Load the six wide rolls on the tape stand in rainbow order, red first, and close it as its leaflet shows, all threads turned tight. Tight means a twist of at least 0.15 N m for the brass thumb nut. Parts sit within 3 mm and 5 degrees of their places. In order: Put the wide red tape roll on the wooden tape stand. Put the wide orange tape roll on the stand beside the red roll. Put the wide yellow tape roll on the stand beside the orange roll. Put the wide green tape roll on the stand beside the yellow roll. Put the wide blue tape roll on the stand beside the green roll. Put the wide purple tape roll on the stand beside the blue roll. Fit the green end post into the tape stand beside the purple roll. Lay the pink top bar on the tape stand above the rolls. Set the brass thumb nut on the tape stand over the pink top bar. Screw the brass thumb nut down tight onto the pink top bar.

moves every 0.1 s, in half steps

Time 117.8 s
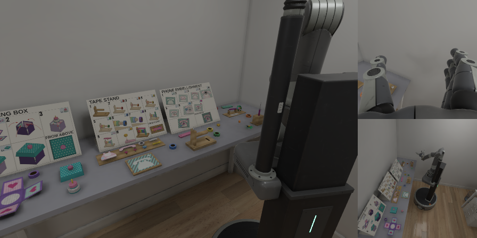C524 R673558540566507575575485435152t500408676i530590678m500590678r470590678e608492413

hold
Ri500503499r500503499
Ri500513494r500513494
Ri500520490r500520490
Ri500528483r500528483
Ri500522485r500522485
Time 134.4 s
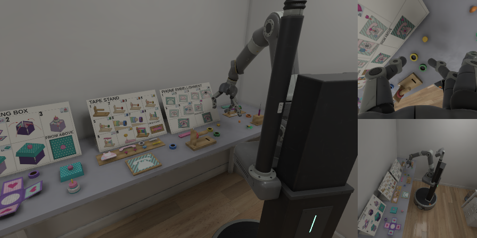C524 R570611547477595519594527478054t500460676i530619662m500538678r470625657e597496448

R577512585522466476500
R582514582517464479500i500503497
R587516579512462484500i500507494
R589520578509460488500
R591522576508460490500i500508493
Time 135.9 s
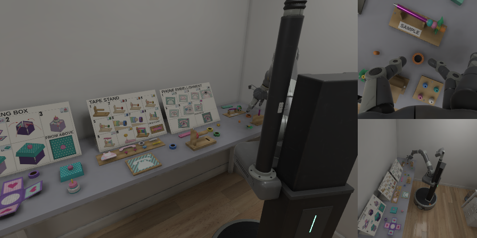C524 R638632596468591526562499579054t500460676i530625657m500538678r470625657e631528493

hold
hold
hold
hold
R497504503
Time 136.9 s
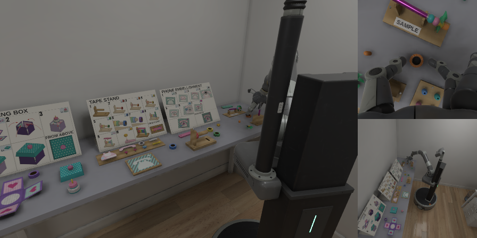C524 R637638597467591527561498579054t500460676i530625657m500538678r470625657e632531495

R500526500
R500522500
R500516498
R500510498
R500504500
hold
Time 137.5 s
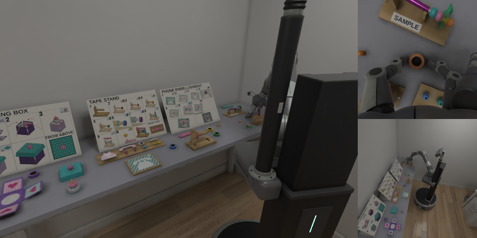C524 R637643597467591527561499579054t500460676i530625657m500538678r470625657e633533497

hold
Rt500505500m500495500
hold
Rt500505500m500495500
Rt500505500m500495500
R500504500500498498500t500505500m500495500
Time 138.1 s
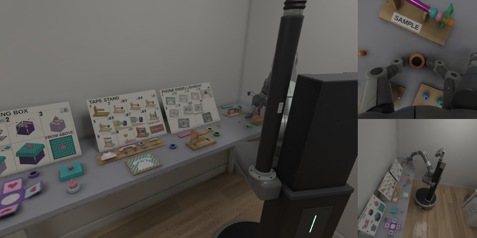C524 R637643597467591527561499579046t500463676i530625657m500532678r470625657e633533497

Rt500506500m500495500
Rm500495500
Rt500506500m500495500
Rt500506500m500499500
Rt500505498i500498502m500493498r500499501
R502500502t500510497i500493506m500485495r500495504
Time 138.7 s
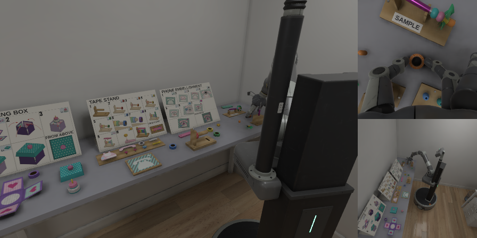C524 R637643597467591526561499579037t500467677i530625657m500527678r470625657e632533497

R497482503500502500500t500514495i500493506m500478492r500491507
R489458504498506500500t500511497i500492506m500483494r500492506
R468434507489520502500t500507498i500492506m500489497r500492506
R446428512481534504500t500506498i500492506m500490497r500492505
R423436513477546503500t500507498i500492505m500488496r500492505
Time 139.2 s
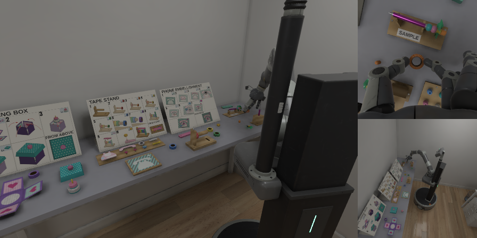C524 R632633599469592525569504572034t500468676i530614665m500526678r470614665e625529495

R410448506477552503500t500509498i500492505m500486496r500492505
R401458492481556504500t500510497i500492505m500484494r500492505
R402468478485556505500t500512497i500492505m500482494r500492505
R404476460484554507500t500513496i500492504m500480493r500492504
R408484444483554511500r500493504
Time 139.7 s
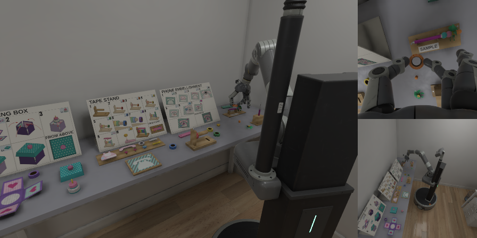C524 R605620595476595521596519522034t500468676i530601674m500525678r470601674e604520489

R415490432480550514500r500494503
R423494423478544516500i500496501
R433498417474538517500
R436500412471534520500
R442502411468532522500
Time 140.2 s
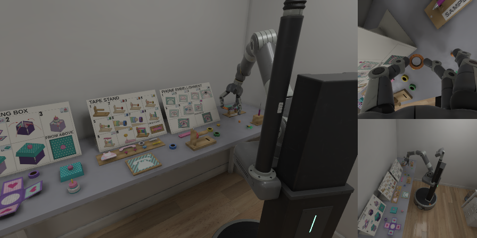C524 R584619573469594512591533476034t500468675i530594676m500525678r470595676e595510477

R448504410464528523500
R451506409462524522500
R455508410460522522500
R457508410458520521500
R460510413458518521500
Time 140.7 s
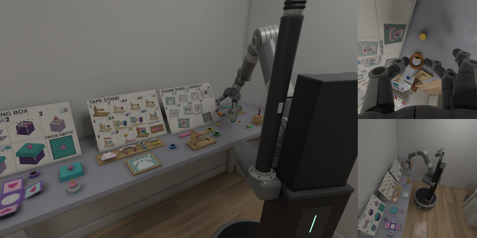C524 R572620550453588493576536446034t500468675i530594676m500525678r470595676e595507472

R462512415458514523500
R464512416456514523500
R464516416454512520500
R465518418454510520500
R464518422452508520500
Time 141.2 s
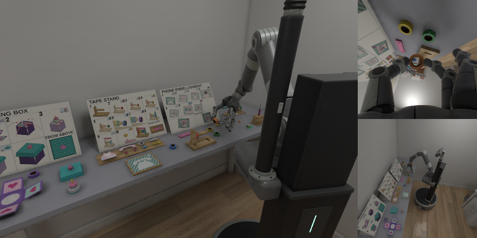C524 R561623526435570469560522423034t500468675i530594676m500525678r470595676e596510476

R466520425452506520500
R468522433457504519500
R470522444463504516500
R473524457479502510500
R478522470493500505500t500511497m500483494
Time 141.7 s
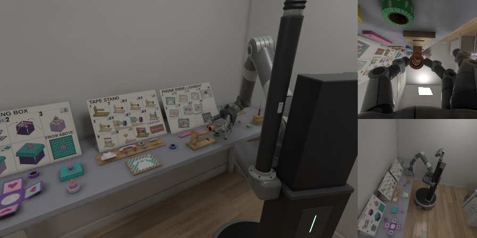C524 R551629507424543451554499416034t500468675i530594676m500525678r470595676e595518486

R487512483t500509498i500500501m500486496r500499500
R497504495t500505499i500499501m500492498
Ri500499501
hold
R498500500
R494500499502498500500
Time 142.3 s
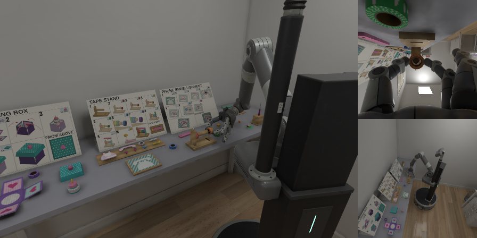C524 R549631504424542451554499416035t500468676i530594677m500526678r470594676e594518486

R491500496
R489500493
R490500492
R487498493
R483498492
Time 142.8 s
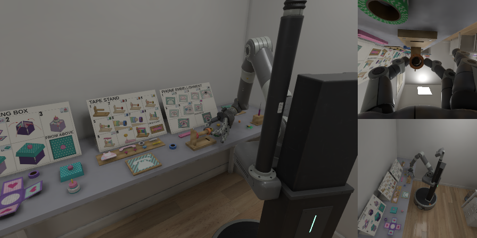C524 R546631503424542450555499416035t500468676i530594677m500526678r470594676e593518485

R475500484
R465500476
R459500474
R459500474
R461500475
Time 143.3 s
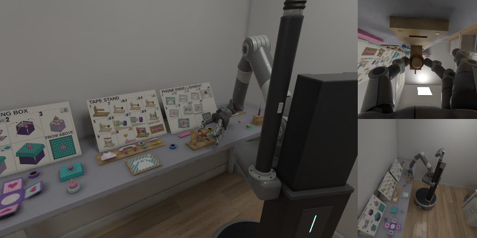C524 R536631497424542450555500416035t500468676i530594677m500526678r470594676e588516482

R463500475
R473500484
R487498493
R497498497
hold
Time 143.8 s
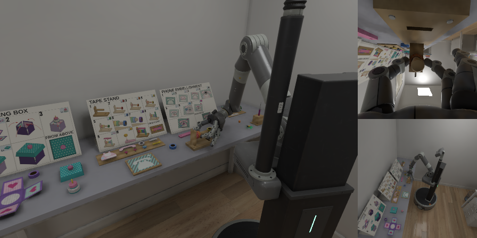C524 R530631493424542450555499416035t500468676i530594677m500526678r470594676e586515480

hold
hold
Rt500503500m500495499
R502498500t500501500m500499500
Rt500499500m500501500
Rt500497500m500503500
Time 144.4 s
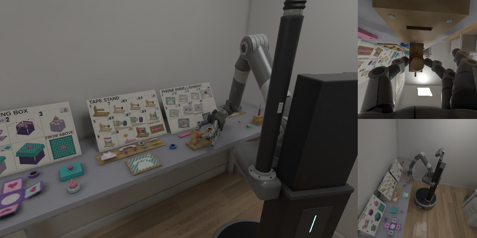C524 R531631493424542450555500416037t500467676i530594677m500527678r470594676e586515480

Rt500496500m500504500
Rt500492500i500509496m500510500r500509496
Rt500494500i500517491r500519490
R505486505t500497500i500521487r500520489
R510468508i500519487r500516489
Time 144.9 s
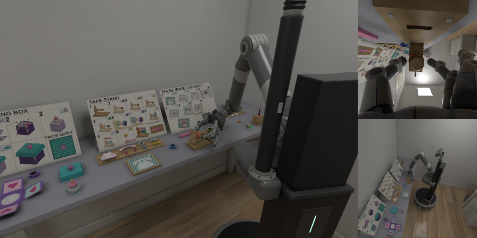C524 R531630494424542450555499416054t500460676i530608669m500537678r470610668e586514479

R519450517513498495500i500515489r500512490
R523442526529496488500i500510493r500509492
R524444530540492485500i500505496r500507494
R523456534547490484500i500502498
R522468538549488482500
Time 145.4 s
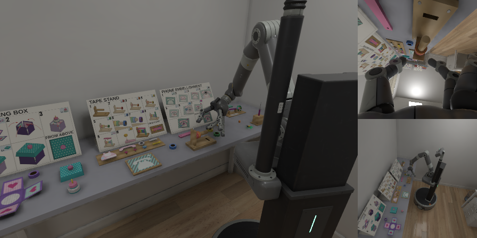C524 R536617500430559460559514420054t500460676i530623658m500538678r470623658e592501460

R522476540548486480500i500502498r500501499
R519484541548482480500i500504497
R519490543548480478500
R519496543548478478500i500502498
R519504543546474478500
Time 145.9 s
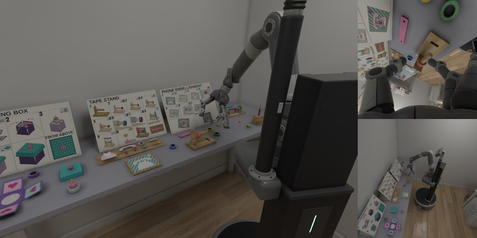C524 R543613513450586486577535446054t500460676i530625657m500538678r470624657e596496445

R518512545545472475500
R518518547543472473500
R517522545542470470500
R517528545540470470500
R515536542538470468500
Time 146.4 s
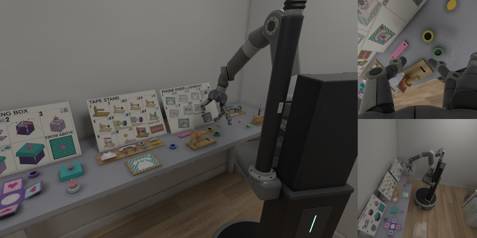C524 R549618526474596511595528484054t500460676i530625657m500538678r470624657e595495443

R514542538537470465500
R511544533532474466500
R508546526527478469500
R504544517521484478500
R502540509513492487500
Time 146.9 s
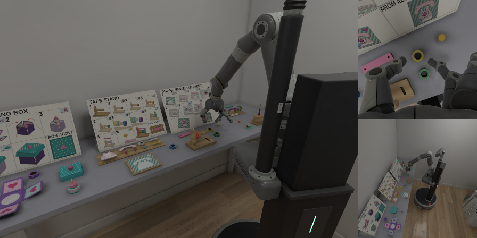C524 R552629535494594534599502512054t500460676i530625657m500538678r470624657e586498445

R503530503
hold
hold
hold
R502514500
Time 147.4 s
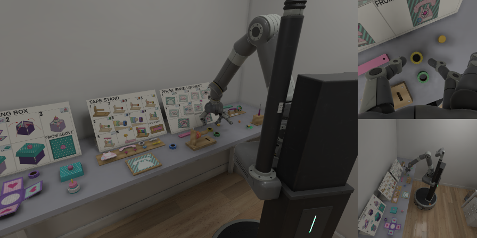C524 R552633536497593536599499513054t500460676i530625657m500538678r470624657e582499447

R501526504
R501534504498500498500
R502534502
R500530500
R500524500
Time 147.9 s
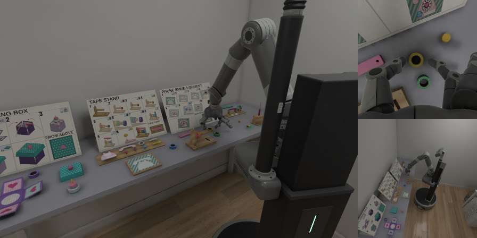C524 R552641537498594535599498513054t500460676i530625657m500538678r470624657e577502452

R500516500
R500510500
hold
R502504500500500500500t500499500
hold
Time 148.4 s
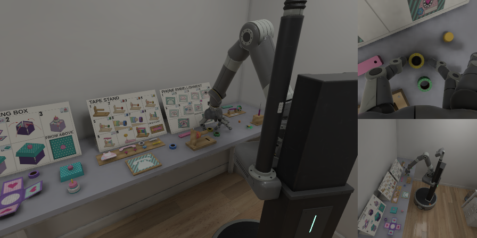C524 R552643537497593536599498513054t500460676i530625657m500538678r470624657e577503453

hold
Rt500505500m500494500
hold
R500504500500498498500
Rt500505500m500494500
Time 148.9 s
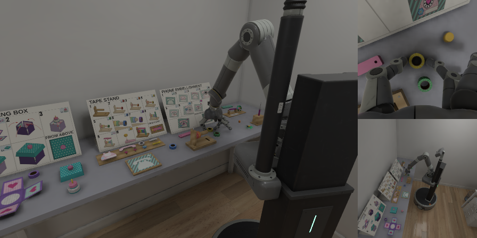C524 R552643537497593536599499513047t500463676i530625657m500533678r470624657e577503453

Rt500505500m500494500
R504504499t500505500m500494500
Rt500505500m500494500
Rt500505500m500494500
Rt500503499m500496499
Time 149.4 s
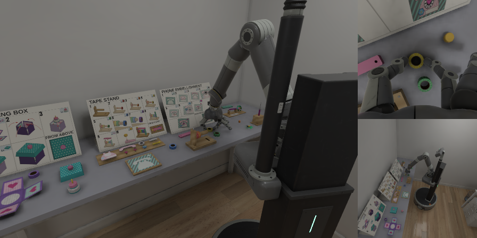C524 R552643537496593536599499514037t500465676i530625657m500525679r470624657e577503453

Rt500508498i500495504m500489496r500497503
R504500501t500513496i500493506m500482493r500495505
R502482498t500515496i500493506m500480493r500493506
R503458497498504502500t500513496i500492506m500483494r500492506
R504438493487516513500t500508498i500492506m500490497r500492506
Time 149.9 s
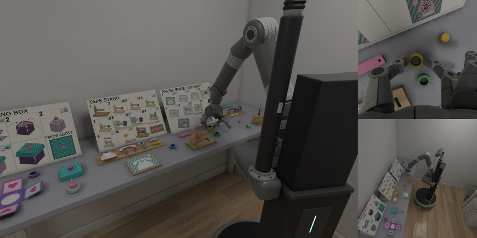C524 R552637536496594534599500511034t500467675i530615664m500524678r470616664e579501450

R508432490474524523500i500492506r500492506e562478487
R509438486467530529500t500509498i500492505m500488496r500492505
R507448479462534532500t500510498i500492505m500485495r500492505
R509460477458536532500t500511497i500492505m500483494r500492505
R507468479457536529500t500513497i500492505m500481493r500492505
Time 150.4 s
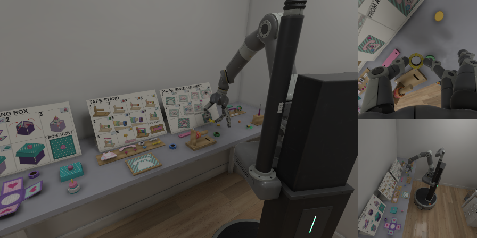C524 R554623530476597507594525475034t500467676i530604672m500524678r470605672e593497449

R507476477453536524500t500514496m500479492r500492504
R508484475452536522500r500494503
R506490475450536522500i500499500r500495502
R506496473449534519500r500496502
R504500472447532515500
